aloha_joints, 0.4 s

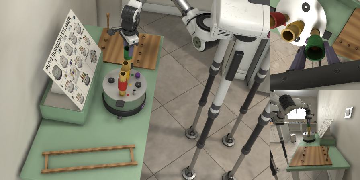R joints 49 111 -73 121 -63 93 40, 603 111 297, 0 0 -100, 58 -81 0, 42. Torso joints 626. Base. Camera 437 1314 1481, 6 -63 -77, -99 -16 5
[0.857, 1.940, -1.275, 2.104, -1.101, 1.620, 0.692, 0.38, 0.626, 0.000, 0.000, 0.000]

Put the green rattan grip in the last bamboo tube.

[0.852, 1.884, -1.390, 2.171, -1.208, 1.535, 0.718, 0.29, 0.626, 0.000, 0.000, 0.000]
